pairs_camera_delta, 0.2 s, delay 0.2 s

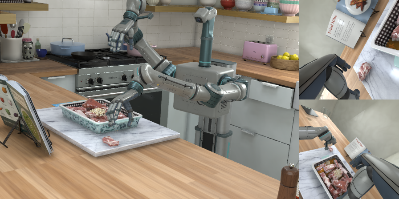R -114 -229 1990, -6 97 25, -52 18 -83, 93, tips 15 -10 122, 21 103 119, 4 105 123, -13 105 119, -28 101 98. L -113 91 1698, 3 99 -13, 86 4 51, 64, tips 15 -8 122, 21 -87 123, 4 -87 123, -12 -88 120, -28 -88 105. Camera 627, 6 -97 -25

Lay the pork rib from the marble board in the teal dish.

R: position x=+0 y=+0 z=+0 | L: position x=-15 y=+26 z=-5 rotation rx=-0.3 ry=+0.0 rz=+0.4 grip=+1 thumb thumb_x=+0 thumb_y=+0 thumb_z=+0 index index_x=+0 index_y=+0 index_z=+0 middle middle_x=+0 middle_y=+0 middle_z=+0 ring ring_x=+0 ring_y=+0 ring_z=+0 little little_x=+0 little_y=+0 little_z=+0
